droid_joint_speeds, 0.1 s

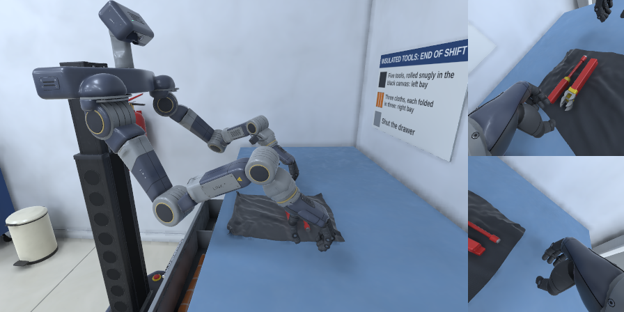R joints 17 41 2 75 13 -82 -15, 618 -320 892, 0 6 -100, 100 0 0, 36, tips 15 21 124, 21 72 125, 4 72 125, -13 72 122, -27 75 109. L joints 18 52 -57 82 33 -74 23, 583 29 900, -2 -5 -100, -93 37 0, 33, tips 15 -23 124, 21 -71 126, 4 -71 126, -13 -71 121, -27 -73 110. Torso joints 568. Base. Camera 504 -864 1282, -11 95 -30, 99 11 -4

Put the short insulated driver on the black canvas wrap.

[-0.04, 0.28, 0.03, -0.44, 0.07, 0.17, 0.02, 0.62, 0.000, 0.000, 0.000, 0.000, 0.000, 0.000, 0.000, 0.000, 0.000, 0.000, 0.000, 0.000, 0.000, 0.000, 0.000, 0.55, -0.01, 0.02, 0.05, 0.72, 0.01, -1.11, 0.65, 0.000, 0.000, 0.000, 0.000, 0.000, 0.000, 0.000, 0.000, 0.000, 0.000, 0.000, 0.000, 0.000, 0.000, 0.000, -0.021, 0.000, 0.000, 0.00]
